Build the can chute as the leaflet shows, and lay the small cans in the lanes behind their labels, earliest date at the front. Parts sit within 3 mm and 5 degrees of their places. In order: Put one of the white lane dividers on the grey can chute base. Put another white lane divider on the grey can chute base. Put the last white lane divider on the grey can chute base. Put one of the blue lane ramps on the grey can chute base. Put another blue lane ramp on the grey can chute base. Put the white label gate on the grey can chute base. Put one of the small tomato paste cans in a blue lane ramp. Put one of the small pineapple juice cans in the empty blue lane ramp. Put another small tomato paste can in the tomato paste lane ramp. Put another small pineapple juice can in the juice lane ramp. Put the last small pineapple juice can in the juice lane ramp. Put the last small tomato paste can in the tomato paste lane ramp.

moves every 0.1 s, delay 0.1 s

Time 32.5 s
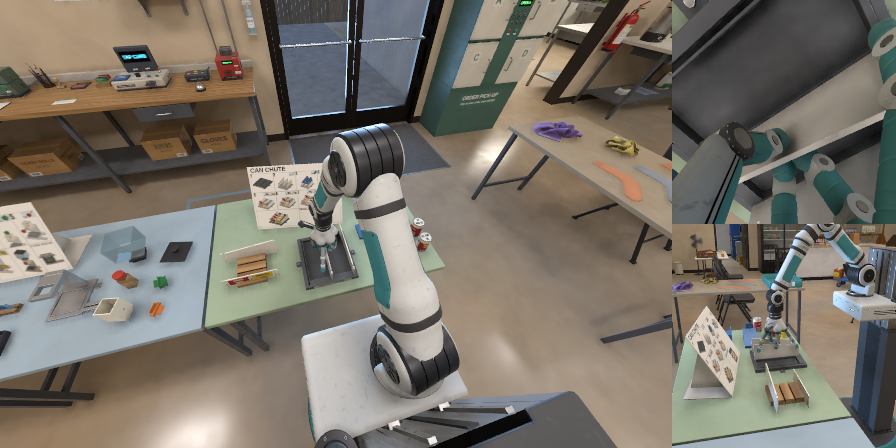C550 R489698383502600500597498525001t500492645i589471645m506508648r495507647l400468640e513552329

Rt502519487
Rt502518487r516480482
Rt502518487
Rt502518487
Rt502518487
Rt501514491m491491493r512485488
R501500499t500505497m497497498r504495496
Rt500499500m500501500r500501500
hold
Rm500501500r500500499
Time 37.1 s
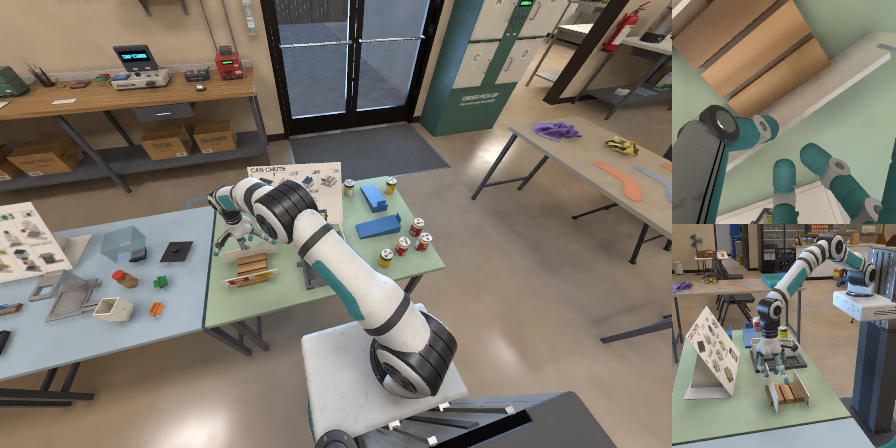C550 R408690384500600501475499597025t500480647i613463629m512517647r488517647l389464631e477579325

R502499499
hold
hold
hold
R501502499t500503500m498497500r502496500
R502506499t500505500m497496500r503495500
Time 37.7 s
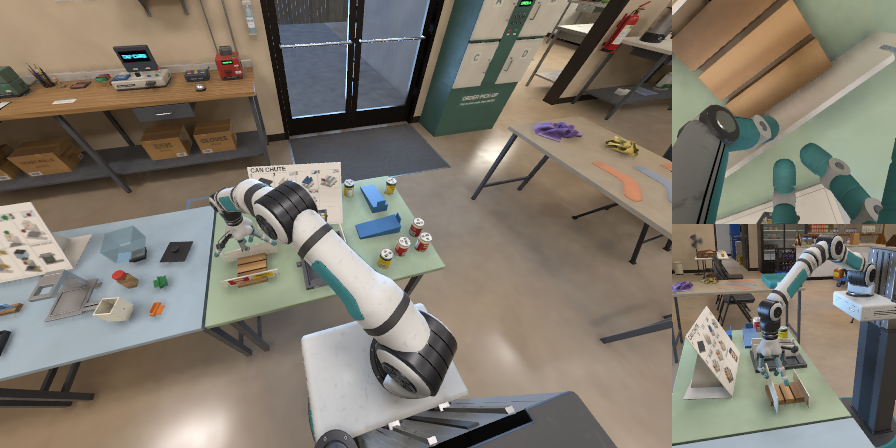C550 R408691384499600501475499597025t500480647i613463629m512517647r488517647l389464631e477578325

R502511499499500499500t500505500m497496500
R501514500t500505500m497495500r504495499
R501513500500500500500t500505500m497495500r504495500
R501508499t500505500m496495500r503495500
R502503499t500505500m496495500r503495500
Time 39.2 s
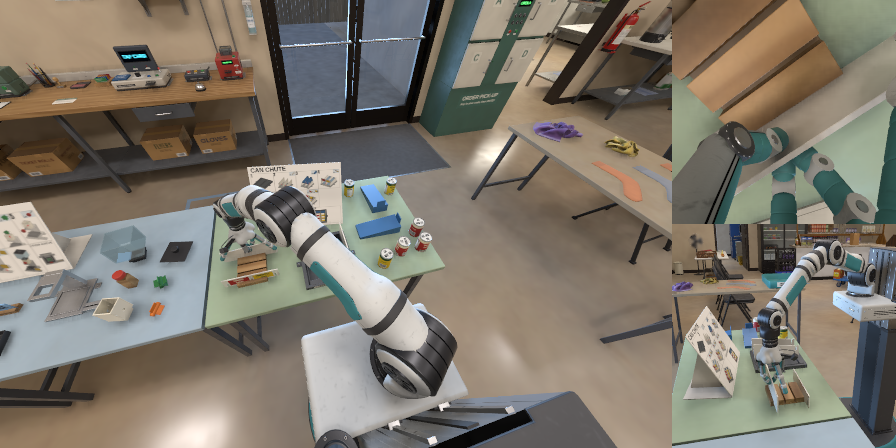C550 R409698384500600500475500597001t500492646i603467637m506507647r495507647l398467639e476583327

R501485499
R501474499
R501465499
R505464499500497500500m488485487r513482485
R511470498500492500500
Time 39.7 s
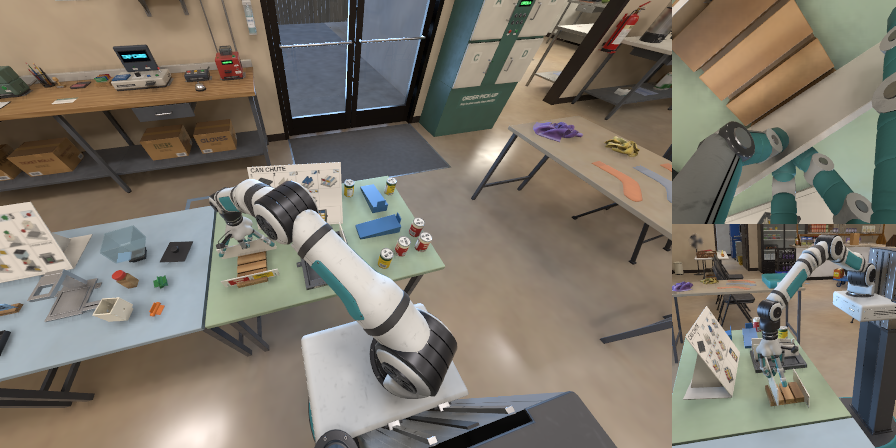C550 R409687384500600500475500597001t500492646i600468640m506507647r495507647l400468640e478575324

R520477498500485500500
R529483496501478500500
R535488495501474500500
R539492495501471500500
R540495496501470499500
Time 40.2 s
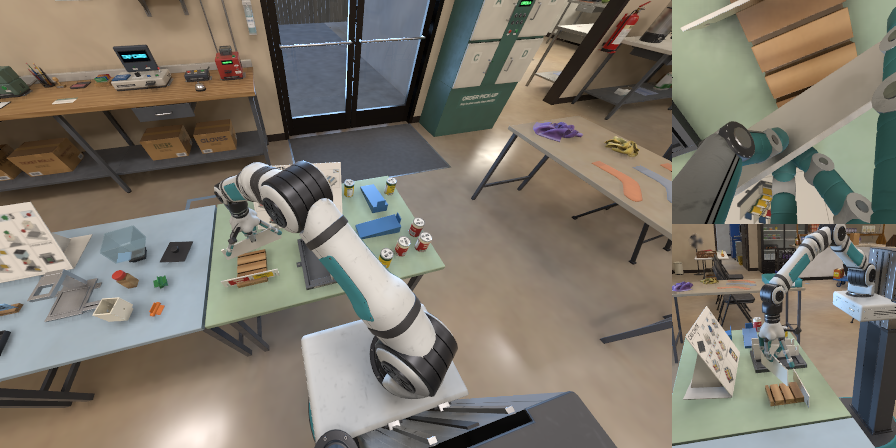C550 R422678382499600501442498582001t500492646i600468640m506507647r495507647l400468640e488561321

R540497495501470499500t500520486m488486488
R540498495500470499500
R540499494500469499500
R540501495501469499500
R540504495501469499500
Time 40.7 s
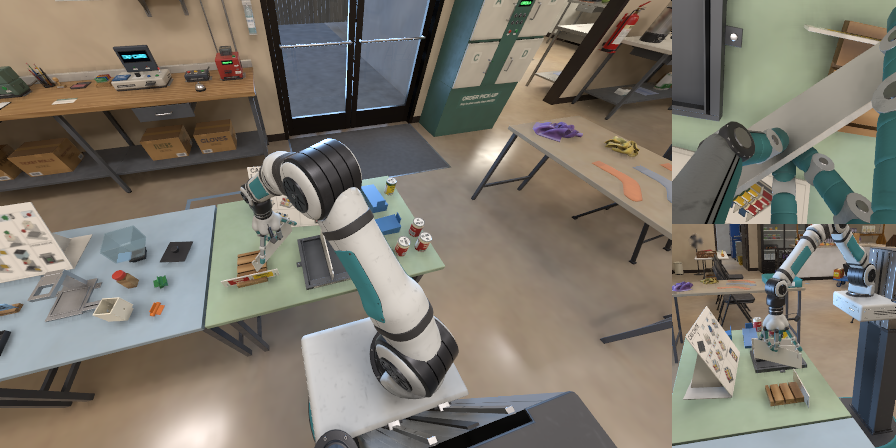C550 R441677380499600502410498543001t500492646i600468640m506507647r495507647l400468640e496552319

R540506495501470499500
R539508495501471499500m488486489r513481484
R535511495501473499500
R530515496501477499500
R521517497501484499500
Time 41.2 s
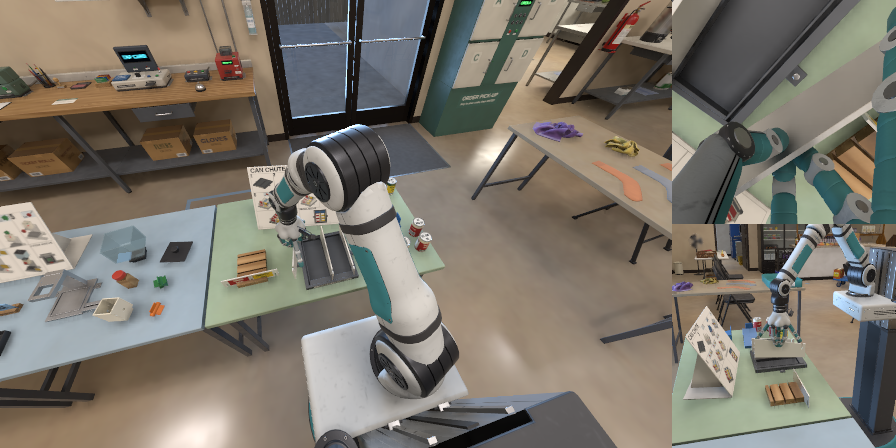C550 R462682378498600504401499485001t500492646i600468640m506507648r495507647l400468640e506547318

R511518498
R504514499500498499500
hold
Rt501521486m489487490
hold
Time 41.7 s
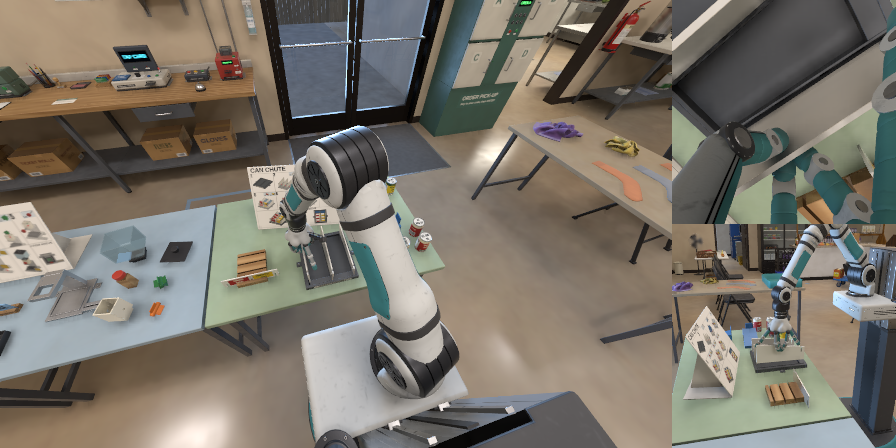C550 R466689378499600504403500475001t500492646i600468640m506507648r495507647l400468640e505549321

hold
R501500499501500501500t501520486r514480483
R501503499501500502500
R502504499501500503500
R502504500501501503500
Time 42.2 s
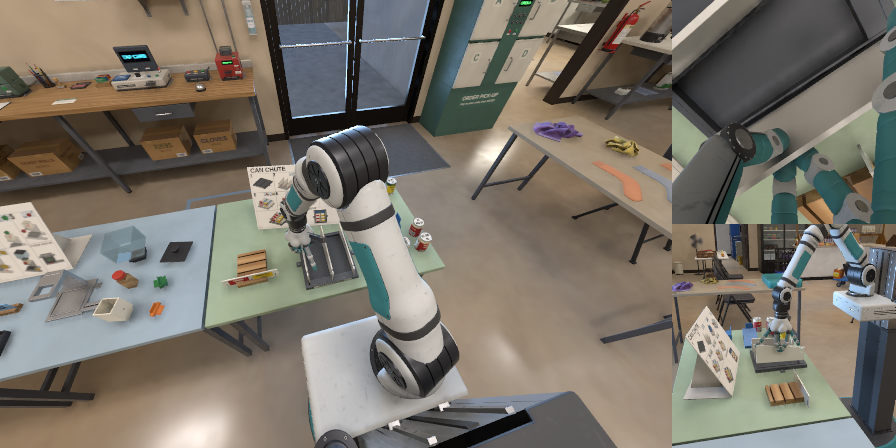C550 R466690377498600505403499475001t500493646i600468640m507508648r495507647l400468640e505549321

R502504499501501503500
R501505499501500503500
R501505499
R501504499
R501504499
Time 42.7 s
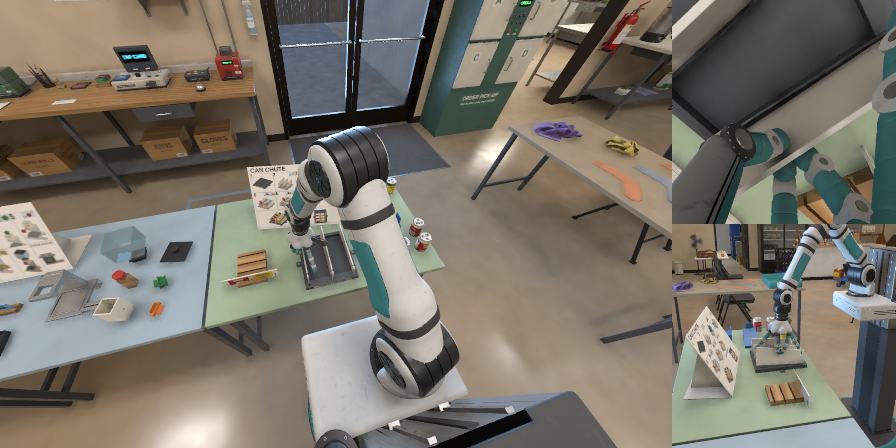C550 R466693378493600506403495475001t500493646i600468640m507508648r495507647l400468640e505550322

R501504499
R502502497t501520486m489488490r514479482
R503499495
R502499494
R501500497498500500500t501520486
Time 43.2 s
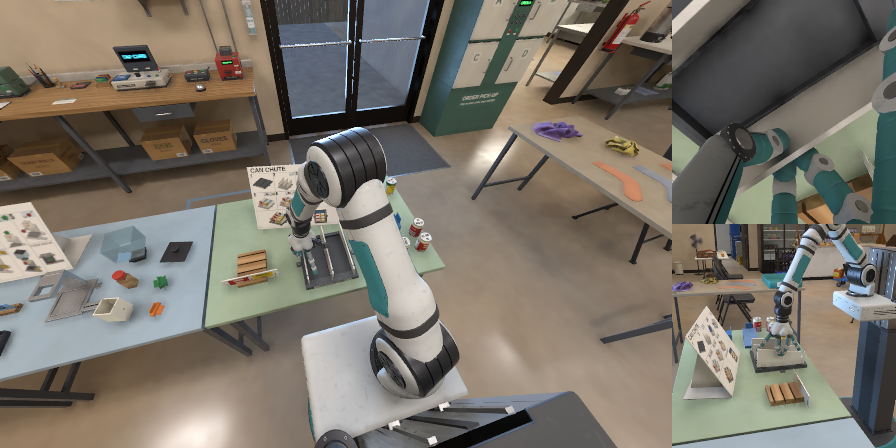C550 R467695376493600506403495475001t500493646i600468640m507508648r495507647l400468640e505550322

R501502499497500499500t501520486
R501503501497500499500t501520486
R501503501497500500500t501520486m489488491
R501503501t501520486
R501503501t501520485r515479481
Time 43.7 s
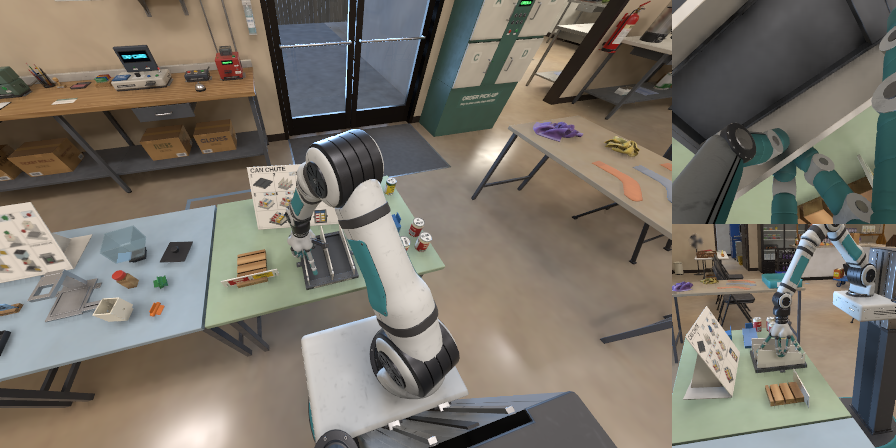C550 R466697376494600502403495476002t500493646i600468640m506508648r495507647l400468640e504552325

R501503501t501520485
R501503500t501520485
Rt501520486r515478481
Rt501520486
Rt501520486
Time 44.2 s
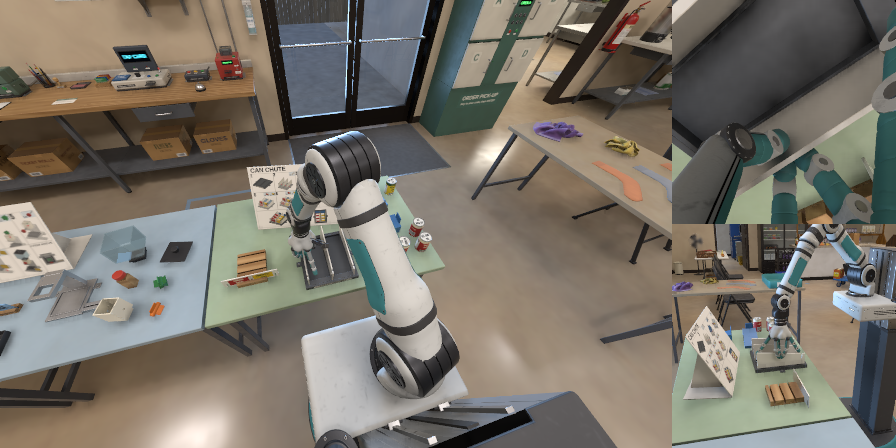C550 R466699377494600502403495476003t500492646i600468640m507509648r494508648l400468640e503553326

Rt502520486
Rt501515490m492491493r512483486
R501500499t500505497m497497498r504494496
Rt500499500m500501500r500501500
hold
Rm500500499r500500499
Rt500499499m500500499r500500499
Rt500497499m501502499r499502499
Rt500492500i504499497m503505499r496505499l496499497
Rt500489501i508497493m505507499r495507500l494498495
Rt500492501m504506499r495506500l494498495
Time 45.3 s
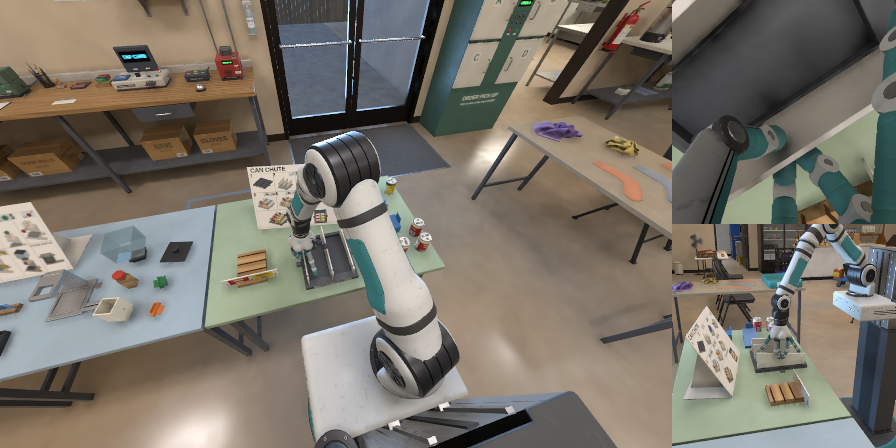C550 R466699377494600502403495476013t500486645i601467639m509512647r492512647l399467639e503554326

Ri506498495l493497494
Ri506498495m501501500r499501500l492497493
R501497499
R501490499i510497491
R502482499
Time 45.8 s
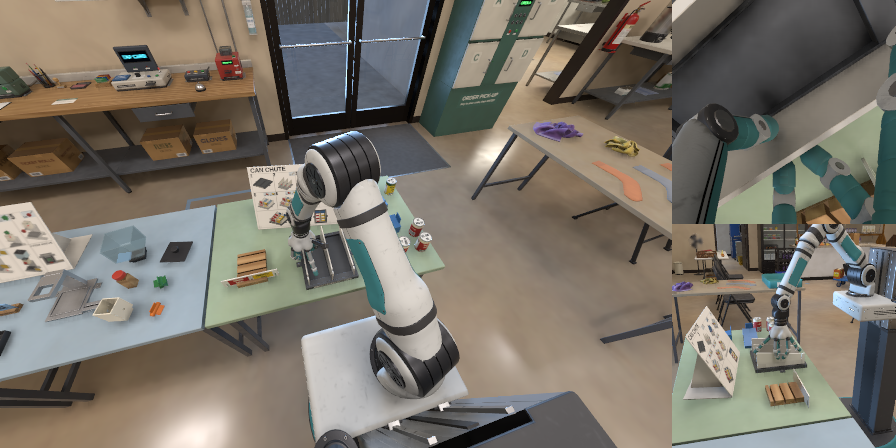C550 R466698377494600502403495476025t500480646i606466636m512516647r488517647l389464630e504553325

R506474501500500499500i507498494l499500499
R513470503
R529472507500500498500
R544477510500500497500i500500499
R554483514500500496500
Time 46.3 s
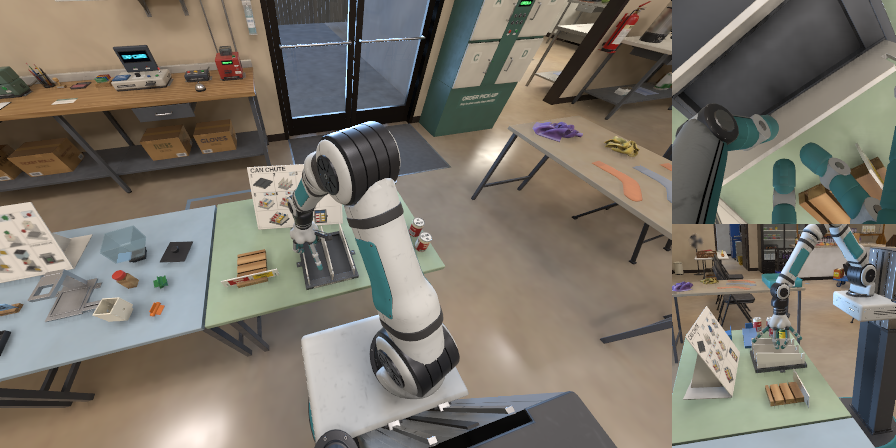C550 R472686379496600502403496476025t500480646i613463629m512516647r488516647l388464629e510546320

R559489515500500495500
R560497515500500495500
R557504514500500495500i500500501
R547513511500500496500
R534520508500500497500i500500501
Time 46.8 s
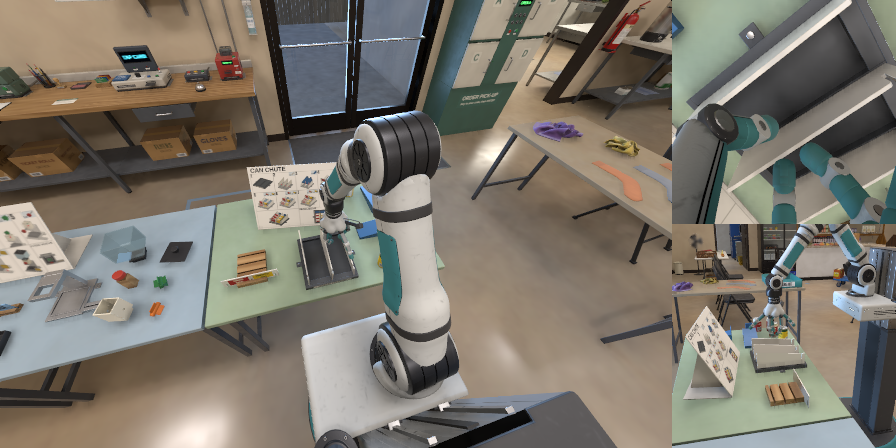C550 R505683387504600502403504476025t500480646i613463629m512516647r488516647l387464629e523544323

R519526504
R507528501
R501525499i501500499
R500519499
R501510499
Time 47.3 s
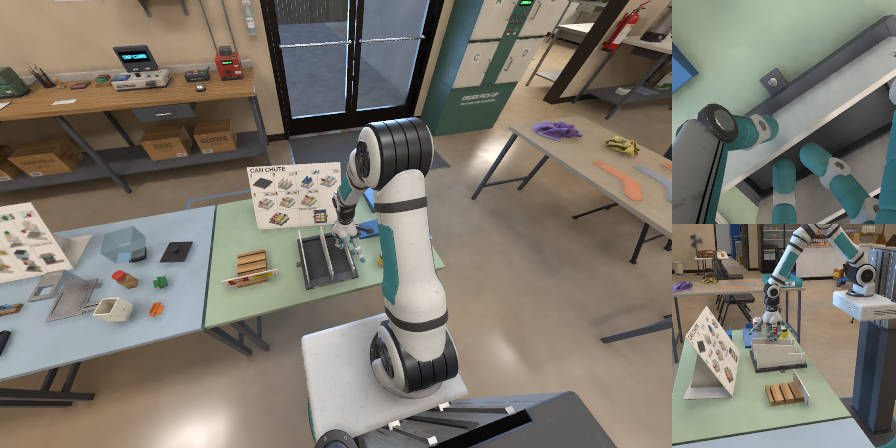C550 R511696388506600501403506476025t500480646i611464631m512516647r488516647l387464629e523551331

Ri502499498
hold
hold
Rt500501501m498498500r501498500
Rt500504501m496496500r503495500
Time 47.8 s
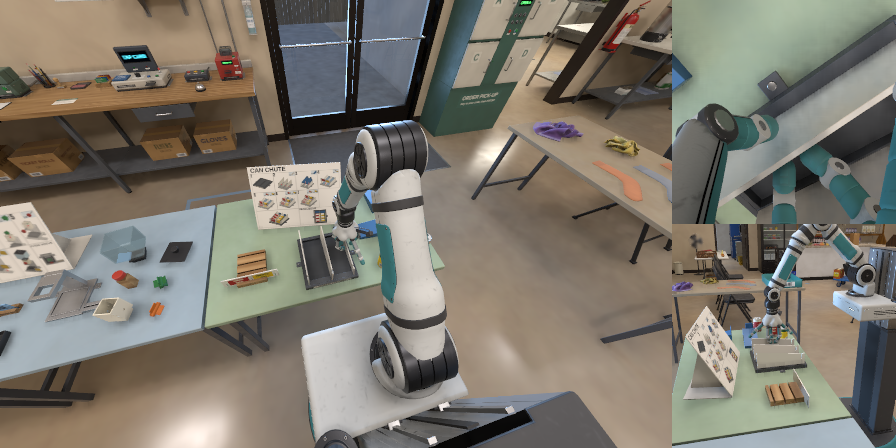C550 R511698389506600502403506476024t500480646i613463629m512516647r488516647l387464629e522551332

Rt500505500
Rt500506500m496495500r504495500
Rt500506500m497495500r504495500
Rt500505500m497495500r504495500
Rt500506499m496495499r504495499
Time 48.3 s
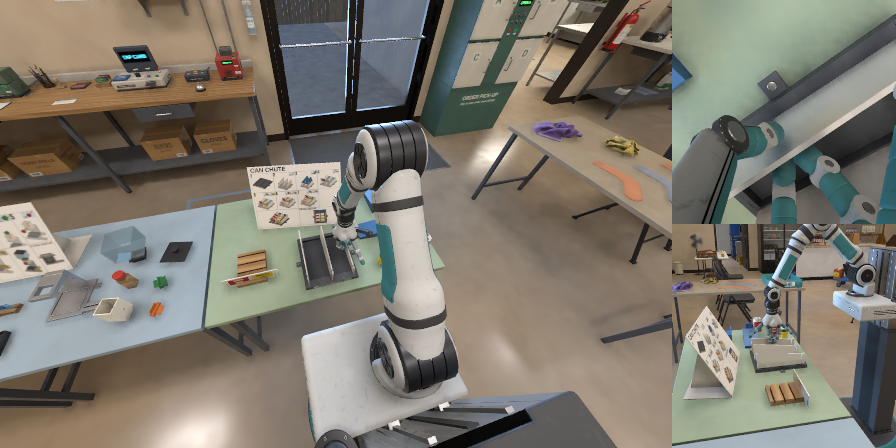C550 R511698389506600502403506476009t500487647i613463629m508510647r493510648l387464629e522551332

Rt500506499m495494500r505493501
Rt500501499m495494501r504495501
Rt500507495i499500501m494493495r506493494l502500502
Rt500516490i496501504m490488488r510487487l506502505
Rt500523485i493502506m487484483r514483482
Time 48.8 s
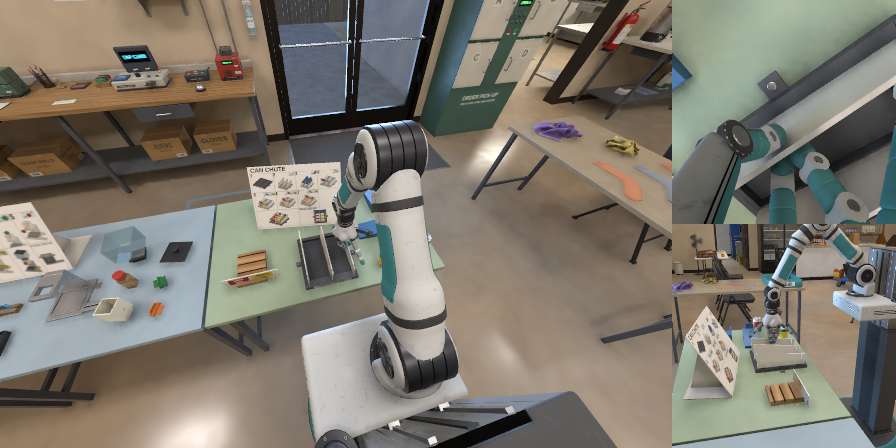C550 R511698388506600501403506476003t500489647i613463629m506506649r494506649l388463630e522551332

Rt500521486i493503506l506502505
Ri494502505r514482485l506502505
Rt500519487i494502505m487483486l506502505
Ri494502505l506502504
Ri494502504l506502504
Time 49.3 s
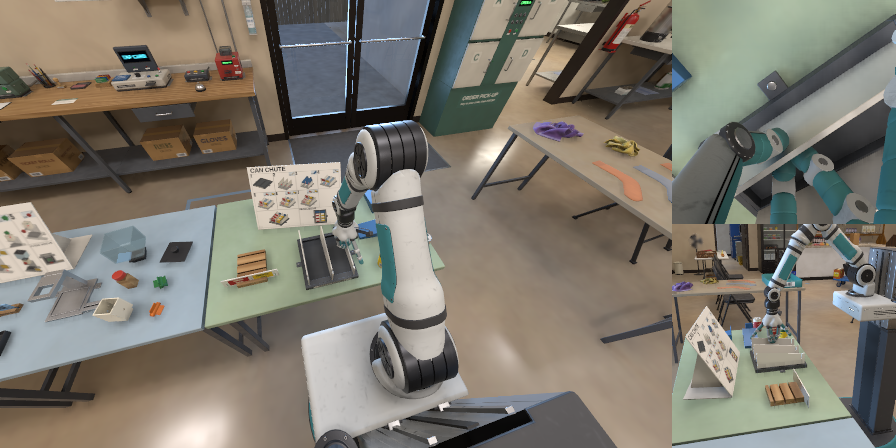C550 R511698388506600502403506476002t500492646i603467638m506507647r494507648l399467639e522551332

Ri497501502l506502504
Rl507502504
Ri497501502
hold
Rl503501501
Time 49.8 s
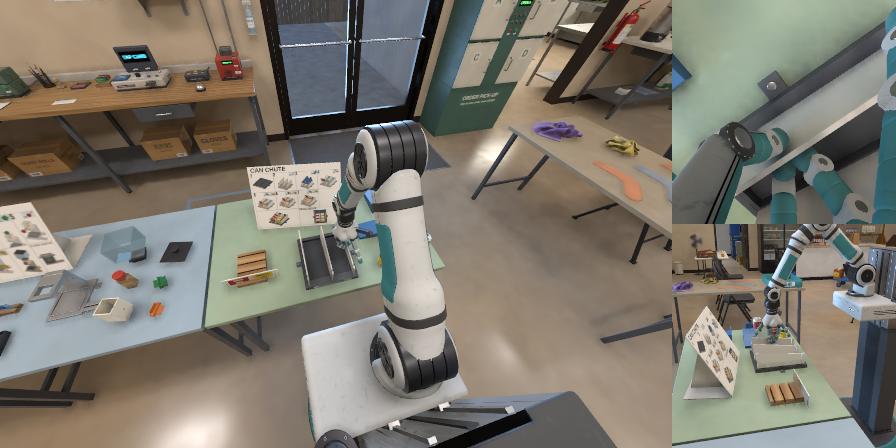C550 R511698388506600502403506476002t500492646i597468642m506507647r494507648l407470643e522551332

R502499500500500501500
R503499500500500503500l503501501
R503499500499499504500
R503498500499500503500
R503499500500500502500
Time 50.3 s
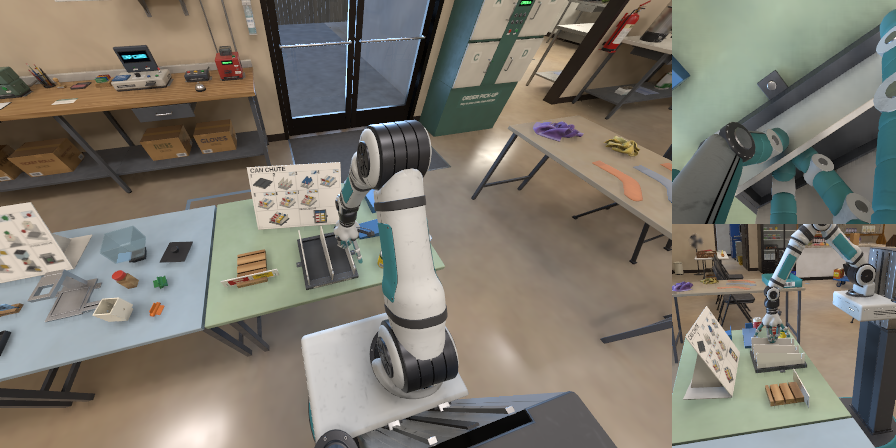C550 R512698389501600500403501475002t500492646i596469642m506507647r494507648l410471645e524551332

hold
R501499499
hold
Rt500515490m490487490r511486489
Rt500505497m497495497r504495497
R501500499t500499500m500501500r500501500
hold
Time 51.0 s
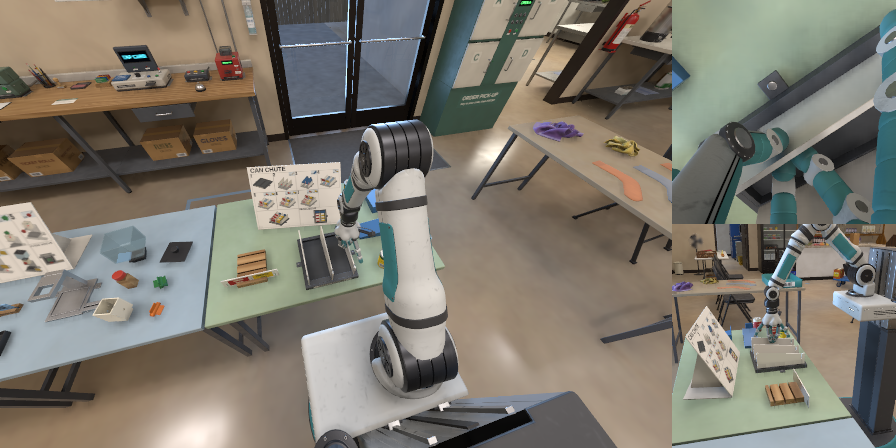C550 R512698389500600501403501475002t500492646i596469642m506508648r494508648l410471645e524551332

R501499499m500500499r500500499
Rt500500499m500500499r500500499
Rt500497499m501502499r499502499
Rt500493499i505498496m503505499r496505499l492498496
Rt500489500i509497494m505507499r495507499l487496493
Rt500492501i513496490l487496492
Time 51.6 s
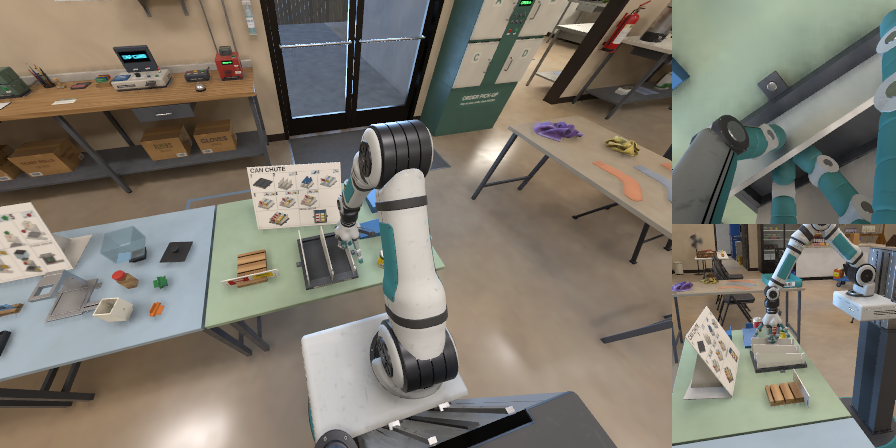C550 R512698389501600501403501475013t500485645i598468641m509512647r491512647l407470643e524551332

Rt500496501l487496491
R501498500i508497493l489496491
R501491500
R500482499i503499497l495498495
R495473497
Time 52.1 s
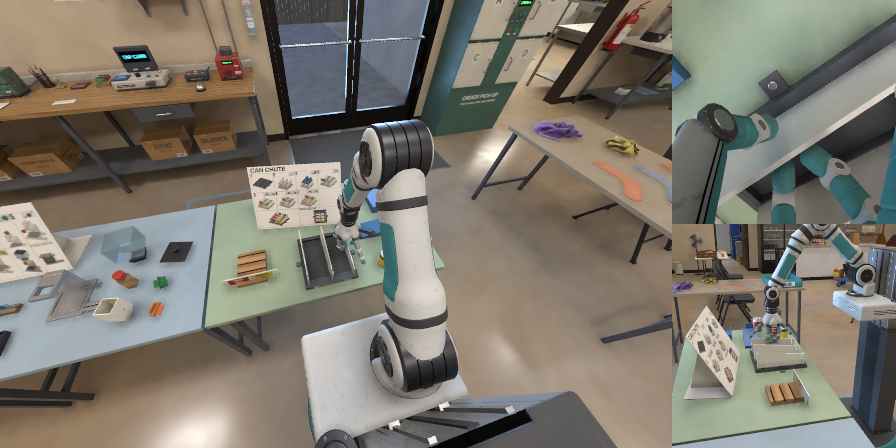C550 R512696389501600501403501475025t500479646i611464630m512517646r488516647l390464631e525549330

R487469496499500501500i501500499
R470474492498500503500l499500500
R456484489498500504500
R456499488498500504500
R465512490499500504500
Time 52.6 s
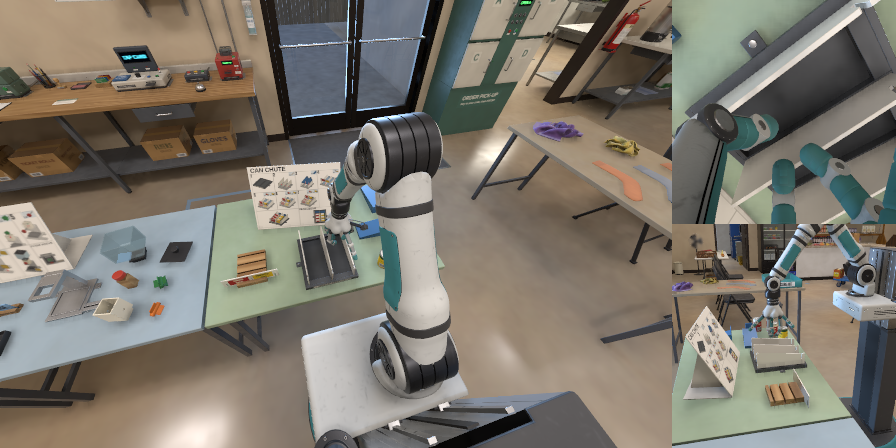C550 R497684385497600499403497475025t500479646i613463629m512517646r488516647l387463629e520545323

R481523495
R494527498
R501524499
R502518499l500500499
R502509499
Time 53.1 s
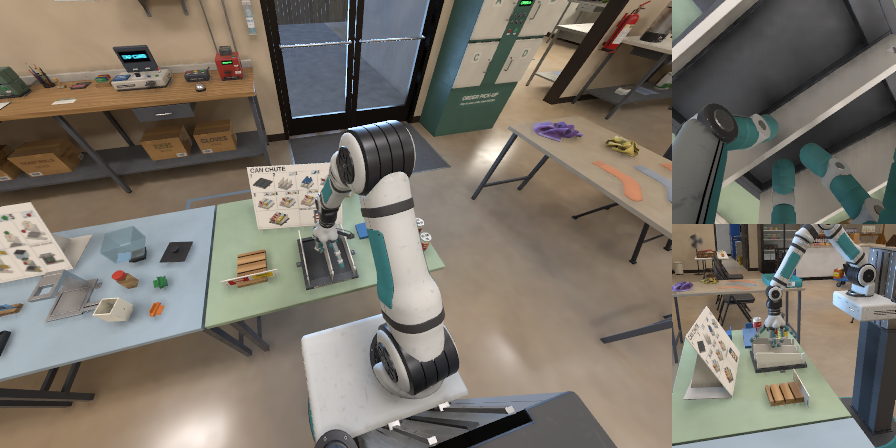C550 R490696383494600498403494475025t500479646i613463629m512517646r488517647l388464630e516551329

hold
R501499499
Rl498499498
Rt500501500m499499500r502498499l496499496
Rt500505500m497496500r504495499
hold
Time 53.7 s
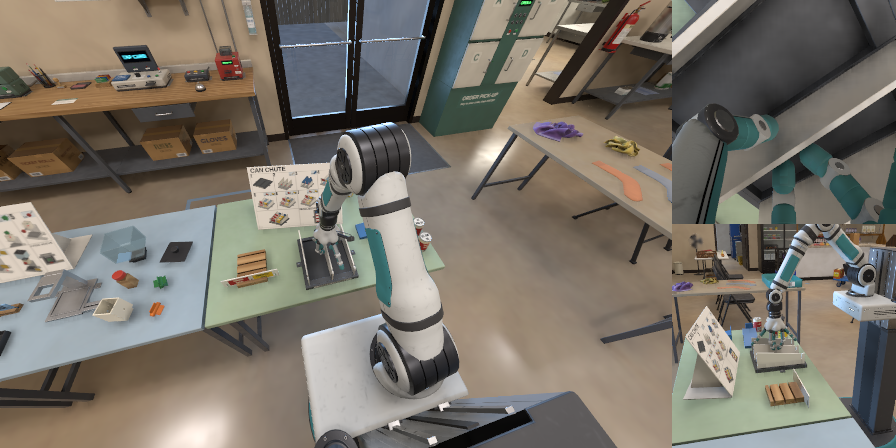C550 R490698383494600498403494475024t500480646i613463629m512516647r488516647l391465633e515552330

Rt500505500m497496500r503496500
Rt500505500m497496500r503496500
Rt500505500m497496500
Rt500505500m497496500r503496500
Rt500505500m497495500r503496500
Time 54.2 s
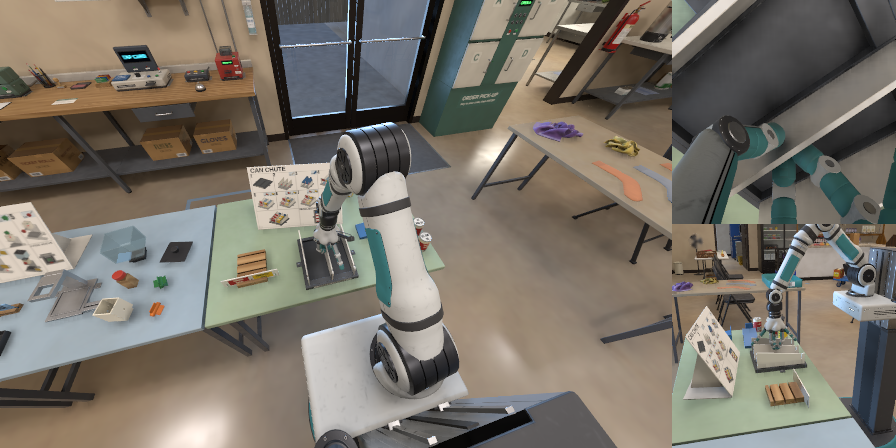C550 R490698383494600498403494475009t500488647i613463629m508510647r493510647l391465633e515552330

Rt500505500m496495500r503496500
Rt500500499m496495501r500500499
Rt500508495i498501502m494493495r505493495l497499497
Rt500516489i494502505m490488488r510488490l500499500
Rt500521485m488484483r513483486l503501503
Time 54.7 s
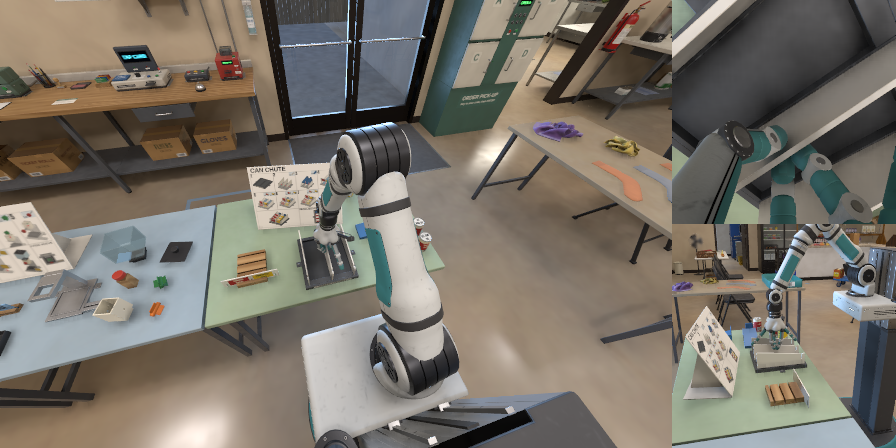C550 R490698383494600498403494475003t500491646i612464630m506508649r493508647l391465633e515552330

Rt500520486i494502505m488484485r512484487l505502504
Ri494502505l506502505
Rt500519487i494502505m488484487l505502504
Ri494502504l505501504
Ri494502504l503501502
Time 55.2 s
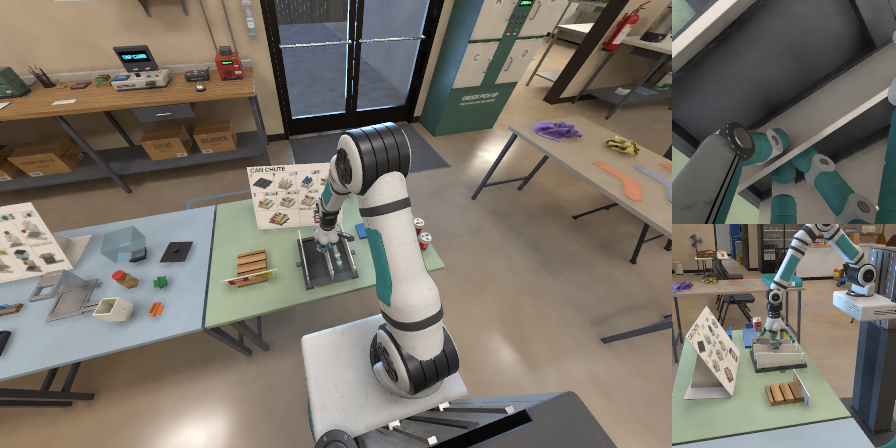C550 R490698383494600498403494475002t500492645i602467638m506508647r494507646l398467639e515552330

Ri493502504
Ri493502504l501500500
Ri493502504l502501501
Ri494502503l503501502
R500499499500500499500l505502503
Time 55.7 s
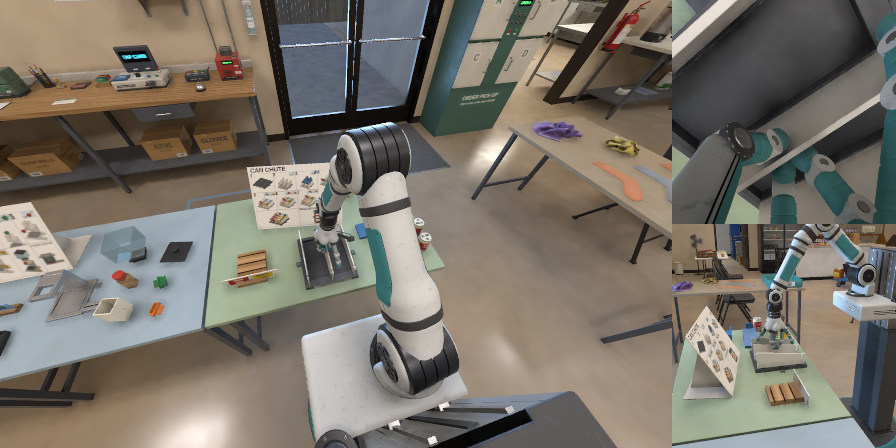C550 R490698383494600498403494475002t500492645i593470643m506508647r494507646l402468641e515552330

R499499499500500498500
R499499499501500497500
R499499499501500497500
R499499499501500497500i499500500m489484487r511483487l502500501
R499499499501500497500
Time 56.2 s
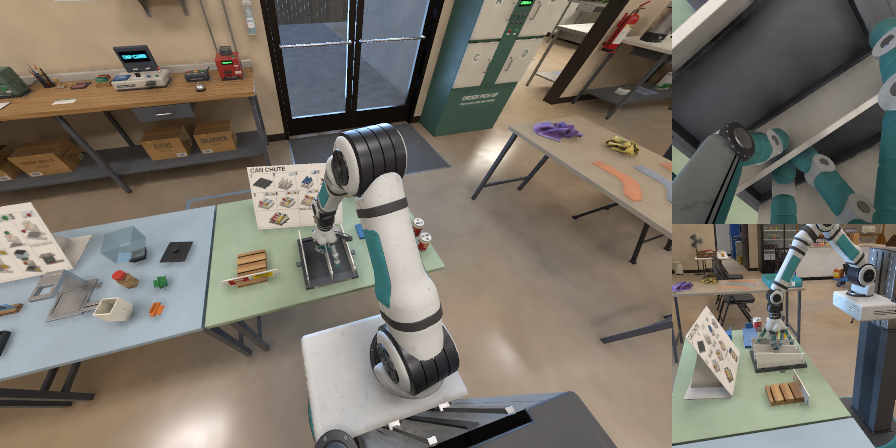C550 R489698383499600499403499475002t500492645i590471645m506508647r494507646l406470643e513552330

hold
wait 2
Rt500510494m494491494r506491494
Rt500501500m499500500r500499500
Rt500499500m500501500r500501500
Rm500501499
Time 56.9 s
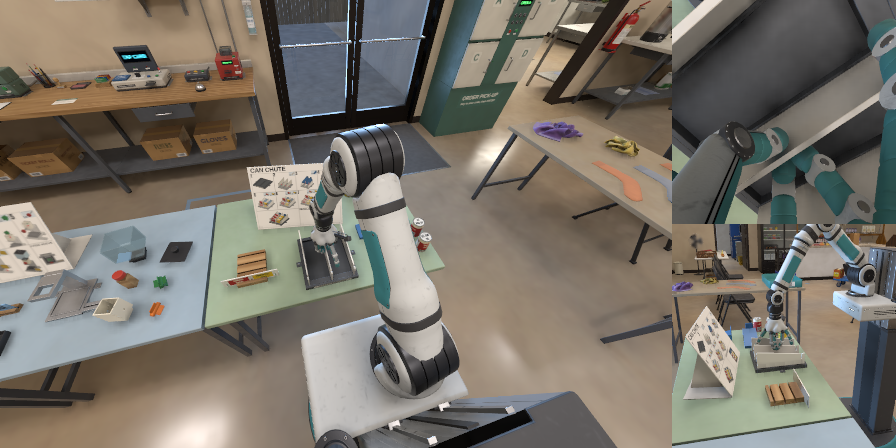C550 R489698383500600500403500475004t500491646i589471645m507509648r494508647l408470644e513552329

Rt500500499m500500499r500500499
Rt500499499i502500499m501501499r499500499l499500499
Rt500495499i503499499m503504499r497503499l497499498
Rt500490500i511496494m504506500r495506500l489496493
Ri513496492m504506500r496507500l487496492
Ri513496492r497505501l487496491
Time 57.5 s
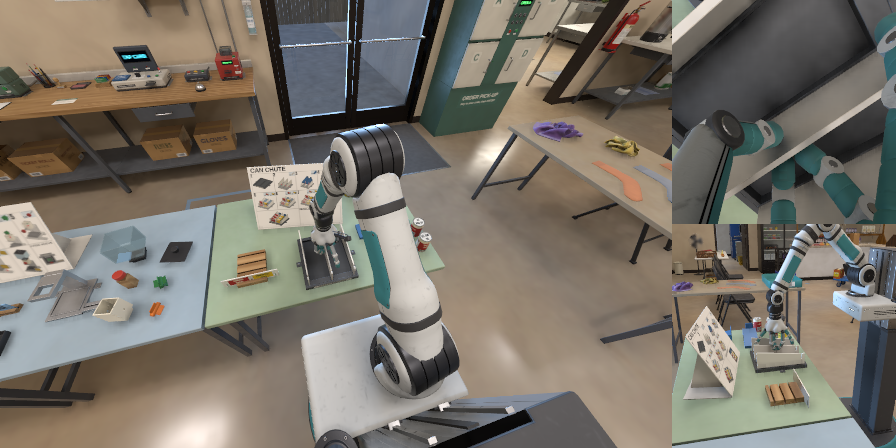C550 R489698383501600500403500475017t500483646i595469642m510513646r490512646l401468640e513552329

R501498499t500498501i511497492l490497492
R501491499i508497494
R501483500i507498494
R503479501500503500500i505498496l496499496
R506479502500507500500
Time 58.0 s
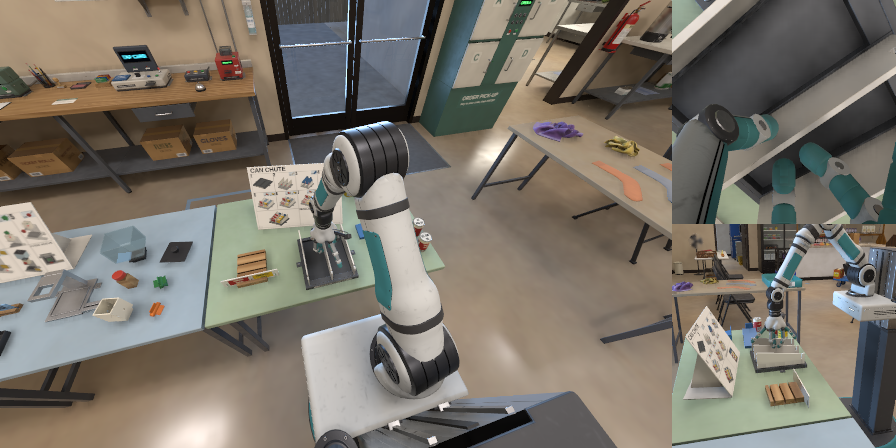C550 R489692383500600500403500477024t500479647i611464631m512516647r488516647l390464632e514549326

R510484505500512500500
R513488509500518500500l496499496
R517492512500524500500l497499498
R519493514500528500500
R519493515500529500500l498499498
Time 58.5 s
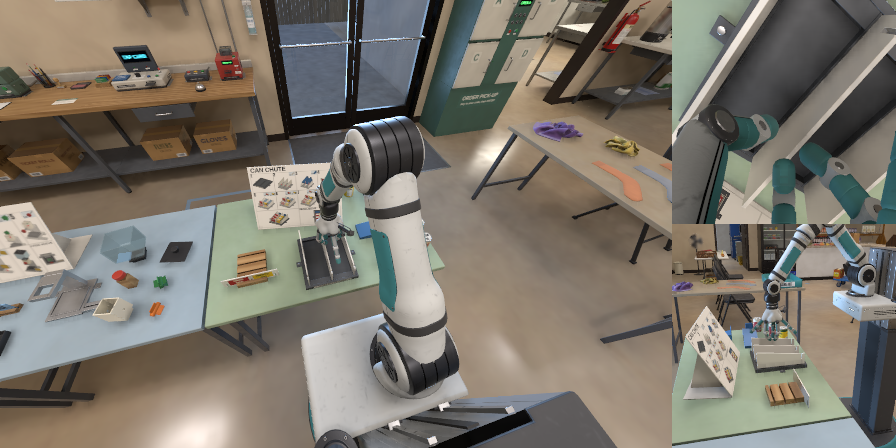C550 R496686389500600500401500513024t500479647i612463629m512516647r488516647l389464630e519547326

R519494514500529500500
R518495514500529500500
R518495514500529500500
R518495514501530500500
R517496514501530500500
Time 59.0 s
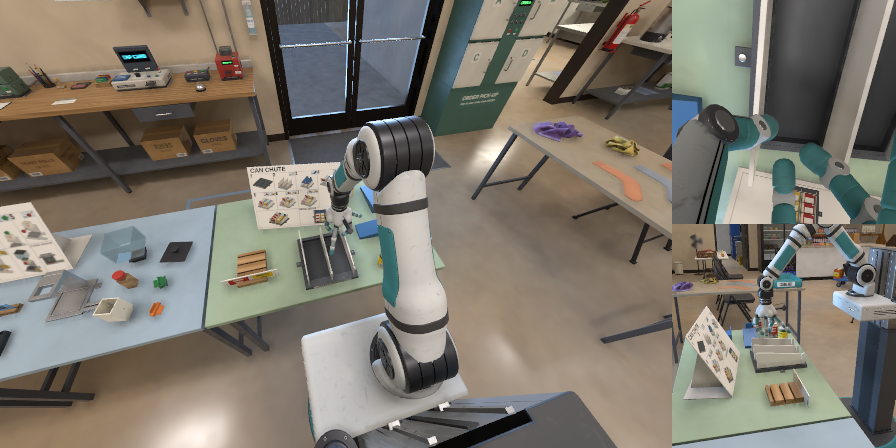C550 R505684397500600500422500563024t500479647i612463629m512516647r488516647l387463629e523548328

R517496513500529500500
R517496514500529500500
R517496513500529500500
R516496514500529500500
R516497513500529500500
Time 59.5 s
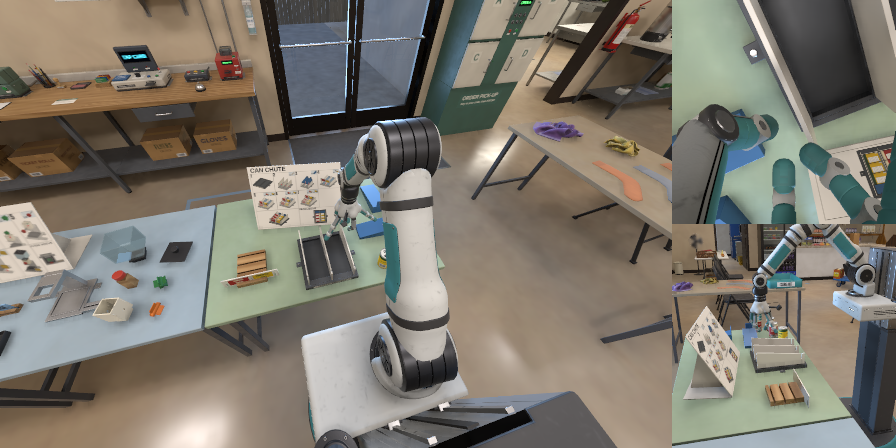C550 R513682403500600500462500592024t500479647i612463629m512516647r488516647l387463629e526549330

R516497514501529500500
R516497514501529499500
R515497514500529499500
R515497513500530500500
R515497513501530500500
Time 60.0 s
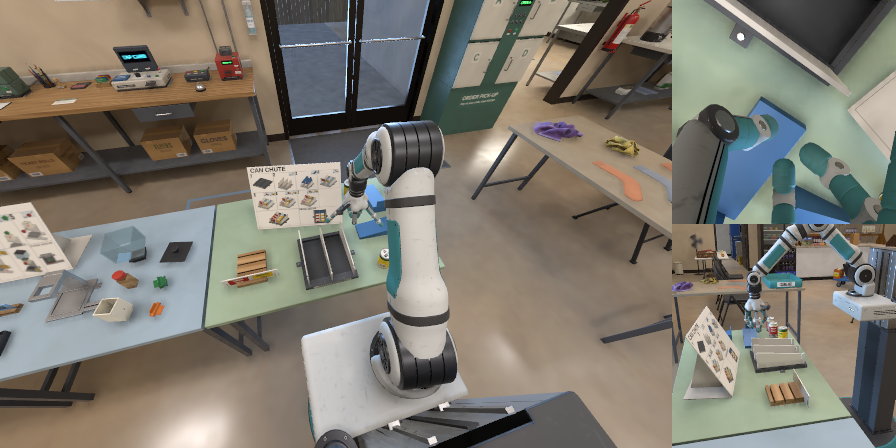C550 R522681412501600500521500598024t500479647i612463629m512516647r488516647l387463629e531553335

R515497514501529500500
R515498514500529500500
R515498514500529500500
R515498514500529500500
R515498514500529500500
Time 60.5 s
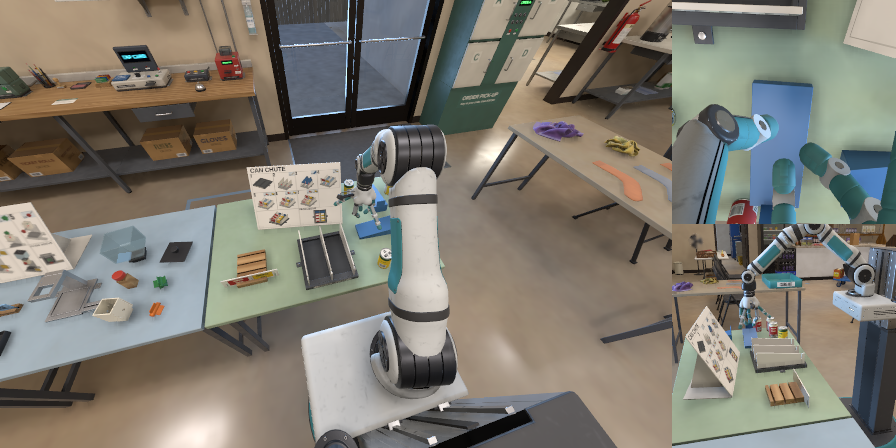C550 R530680420500600499569500572024t500479647i612463629m512516647r488516647l387463629e534556339

R514498514501529500500
R514498514501530500500
R514499514500530500500
R514499514500529500500
R514499514501529500500
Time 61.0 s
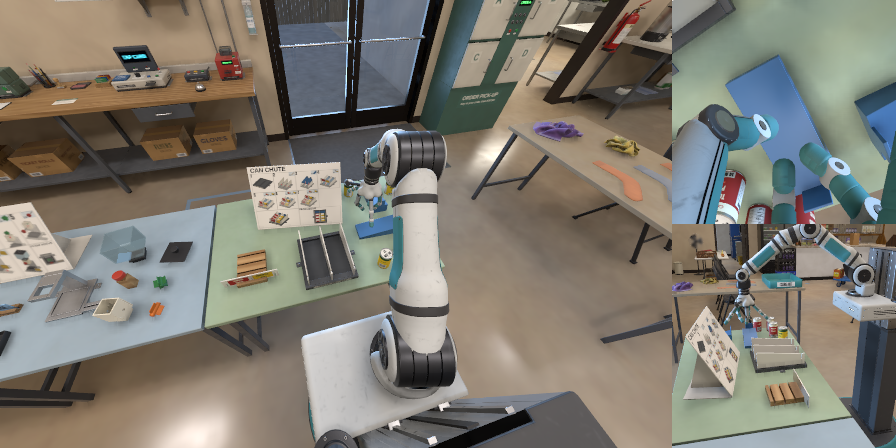C550 R537680428500600499597500525024t500479647i612463630m512516647r488516647l387463629e537561343

R514499514501529500500
R514500514500529500500
R514500515500529500500
R514500514500529499500
R514500514501529499500
